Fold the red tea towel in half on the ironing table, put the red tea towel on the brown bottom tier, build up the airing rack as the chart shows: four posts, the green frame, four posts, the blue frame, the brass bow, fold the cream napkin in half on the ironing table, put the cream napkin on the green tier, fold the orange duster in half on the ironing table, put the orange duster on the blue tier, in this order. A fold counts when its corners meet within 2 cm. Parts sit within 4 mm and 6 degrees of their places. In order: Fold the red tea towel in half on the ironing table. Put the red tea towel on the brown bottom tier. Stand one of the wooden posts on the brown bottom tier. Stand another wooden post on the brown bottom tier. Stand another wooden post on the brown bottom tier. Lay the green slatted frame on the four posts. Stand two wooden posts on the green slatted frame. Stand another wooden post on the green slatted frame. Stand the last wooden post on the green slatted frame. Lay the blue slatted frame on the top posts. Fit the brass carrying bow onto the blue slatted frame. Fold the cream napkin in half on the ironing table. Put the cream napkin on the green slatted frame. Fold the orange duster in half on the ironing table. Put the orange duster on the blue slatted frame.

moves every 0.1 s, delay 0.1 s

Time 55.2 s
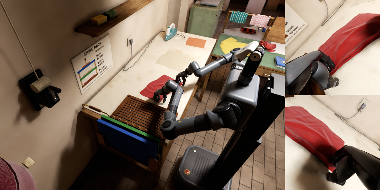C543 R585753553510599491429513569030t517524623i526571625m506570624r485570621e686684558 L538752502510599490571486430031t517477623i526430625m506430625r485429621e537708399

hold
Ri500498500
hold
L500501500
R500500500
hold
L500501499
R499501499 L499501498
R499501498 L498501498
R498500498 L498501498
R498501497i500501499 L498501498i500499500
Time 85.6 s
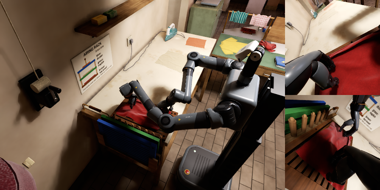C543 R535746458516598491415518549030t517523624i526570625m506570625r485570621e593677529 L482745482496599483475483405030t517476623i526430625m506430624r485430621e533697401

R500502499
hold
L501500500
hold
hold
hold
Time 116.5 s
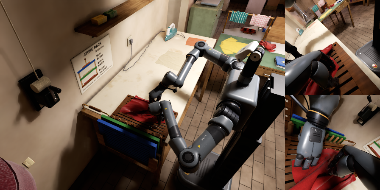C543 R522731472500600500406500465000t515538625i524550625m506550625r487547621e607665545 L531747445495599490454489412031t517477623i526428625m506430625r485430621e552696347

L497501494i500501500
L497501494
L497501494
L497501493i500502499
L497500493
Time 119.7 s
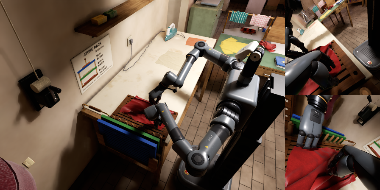C543 R522731472500600500406500465000t515538625i524550625m506550625r487547621e607665545 L525739431495599490454488412031t517477624i526430625m506430624r485429621e556685339

R500500499499503500500 L491479503500499500500
R500500498499503500500 L486482504
R499500499500503500500 L484485506
R499500499500503499500 L482487507
R499500499500503500500 L481488507
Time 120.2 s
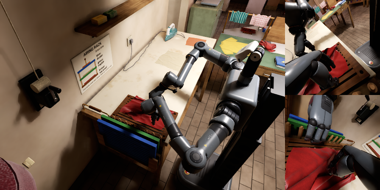C543 R522731472500600500405500469000t515538625i524550625m506550625r487547621e606665545 L519729433495599489454488412031t517477624i526430625m506430624r485429621e553685342

R499500498500503500500 L481489507
R499500498500503500500 L480490508
R499500498500503500500 L480492509
R499500498500503500500 L480494509
R499500497500503500500 L479496510499500501500
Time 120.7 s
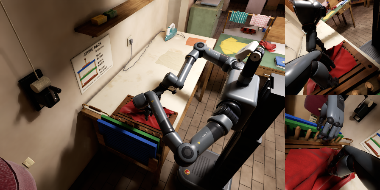C543 R521731471500600500403500475000t515538625i524550625m506550625r487547621e605666543 L507723438495599489454488412031t517477624i526430625m506430624r485429621e545689353

R499500496500505500500 L479498511
R499500496500508500500 L480499511
R499500495500508499500e493497492 L480500511
R499501493500508499500 L480501511
R499501492500508500500 L480501511
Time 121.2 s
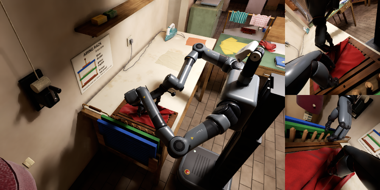C543 R520731468501600499401501487000t515538625i524550625m506550625r487547621e601666540 L496722444495599488454487412031t517477624i526430625m506430624r485429621e538691364

R500501491500507500500 L479501511
R500501492500507500500 L479501511
R500502491500507500500 L480502511
R500502490500508499500 L480502511
R500502489500508499500 L480502511
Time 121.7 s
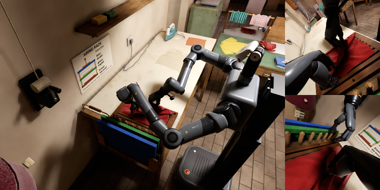C543 R520732464501600499400501500000t515538625i524550625m506550625r487547621e598667537 L486723450495599489454487412031t517477624i526430625m506430624r485429621e534691374

R500503488501507500500 L479502511
R500503488501507500500 L479502511
R500503488500508499500 L480502511
R501504487500509499500 L480503511
R501505486500509500500 L480504511
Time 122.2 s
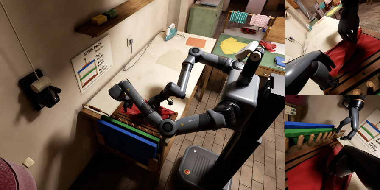C543 R520734457503600499401503517000t515538625i524550625m506550625r487547621e592669528 L473725457495599489454488412031t517477624i526430625m506430624r485429621e530688392

R500505485500510500500 L480504511
R501507483500512499500 L481505510
R501509482500513499500e489504475 L484507510
R501512483500513499500 L489509509
R502513486499512499500 L494508507
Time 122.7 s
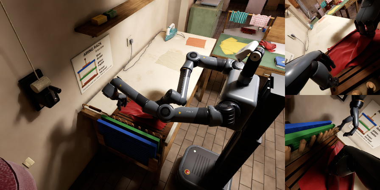C543 R520738449504600498407504536000t515538625i524550625m506550625r487547621e587671519 L464728462495599489454488412031t517477624i526430625m506430624r485429621e530681409

R502509492499507499500 L498505504
hold
hold
hold
R500500500500501500500 L499499498500496500500
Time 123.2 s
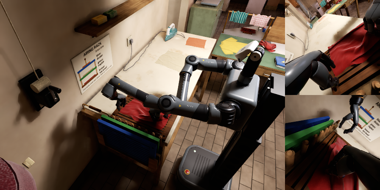C543 R520741445505600497411506546000t515538625i524550625m506550625r487547621e585674513 L462730464494599489454487412031t517477624i526430625m506430624r485429621e532677418

L498499495500492500500
R500500498500501500500 L499500492500489500500
R500501498500501499500 L499499492501487500500
R500501499500502499500 L500499493501485500500e498511468
R500501499500502500500 L500499495501485500500
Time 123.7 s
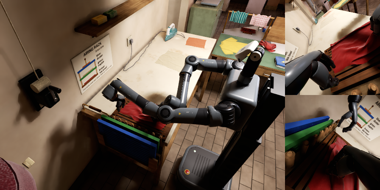C543 R520742444506600497412506548000t515538625i524550625m506550625r487547621e585674512 L462730461496599488472487405031t517477624i526430625m506430624r485429621e530685401

R500502498500502500500 L500500496500486500500
R500502497 L500500496500486500500
R500502497500502500500 L499500497501485500500
R500503497 L499500498501485500500
R500504497500502499500 L500500499500485500500
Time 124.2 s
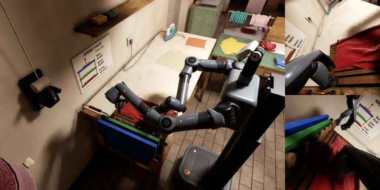C543 R520742443505600497414506551000t515538625i524550625m506550625r487547621e585675510 L461730459499599488497488401031t517477624i526430625m506430624r485429621e531689392

R500504497500502499500 L501501500500486500500
R501505496500502500500 L501503502500487500500
R501506496500502501500 L501506502500489500500
R500505497500502500500 L501505502500492500500
R500503498 L501504502500494500500
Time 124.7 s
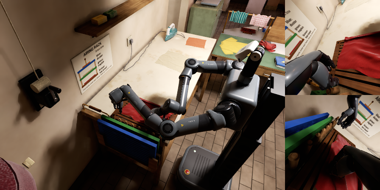C543 R520745441506600496416507554000t515538625i524550625m506550625r487547621e584677507 L462731459503599488522488403031t517477624i526430625m506430624r485429621e532692386

hold
hold
hold
R502501500500500501500
R503502500t503515495i500494498m500498498r500504500
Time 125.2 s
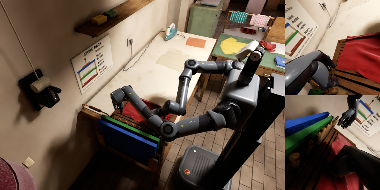C543 R520746441506600496417507555000t515538625i524550625m506550625r487547621e584678506 L462732460503599489527488405031t517477624i526430625m506430624r485429621e532692385

R504501499t502501498i501507501m500508500r499514502
R504500498t501488499i501514500m500520502r498518502
R503500498t501485499i502519500m500516500r498519501
R503500498t501485500i502517499m500511499r499511499
R503500499t500493500i501510499m500505498r499506498
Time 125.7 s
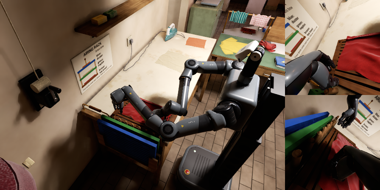C543 R522747440505600496417507555016t516530624i525560625m506565626r486564623e584678507 L462732460503599489527488405031t517477624i526430625m506430624r485429621e532692385

R503500499
R504500498m500502500 L501500500
R505500497
R505499497
R506499497
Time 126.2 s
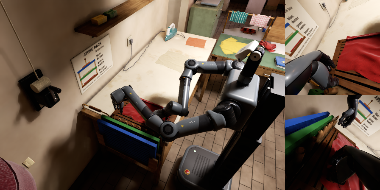C543 R524747439505600496416507555030t517523624i526570624m506570624r485570621e584678507 L462732460503599489527488404031t517477624i526430625m506430624r485429621e532692385

R507500497e500498500
R507500496e499498497
R508500496e499498498
R509500496 Le499498499
R508500496
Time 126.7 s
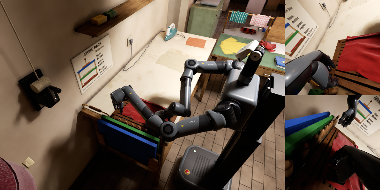C543 R528747437505600496417507555030t517523624i526570624m506570625r485570621e584677506 L462732460503599489527488404031t517477624i526430625m506430624r485429621e532693385

R507499496
R507500496
R505500497
hold
hold
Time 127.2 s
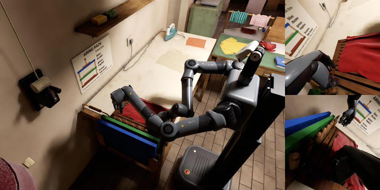C543 R531747435505600496417506555030t517523624i526570624m506570625r485570621e584677506 L462732460503599489527488405031t517477624i526430625m506430624r485429621e532692384

hold
R500495500
R500490500
R501485500
R501483501500499500500
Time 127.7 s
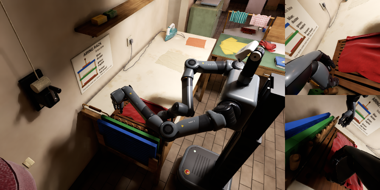C543 R531744435505600496417507555030t517523624i526570624m506570625r485570621e584677506 L462732460503599489527488404031t517477624i526430625m506430624r485429621e532692384

R501482504501494501500
R501483507501489502500
R502485511501488503500
R502488515501489502500
R503491516501490502500
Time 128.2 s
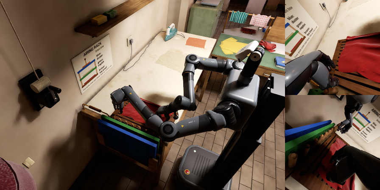C543 R532735439502600498409503541030t517523624i526570624m506570625r485570621e585672513 L462732460503599489527488404031t517477624i526430625m506430624r485429621e532692384

R503494517500491502500
R502497516500492501500e509492521
R502498515501494501500
R502499511501495501500
R501500507500497500500
